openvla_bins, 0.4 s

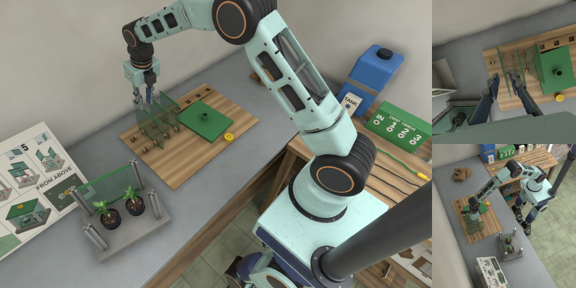R -257 -154 930, -18 52 84, 69 -54 48, 28. Base. Camera 869, 6 -62 -78

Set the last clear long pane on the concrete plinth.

125 149 147 128 128 128 52 128 128 128
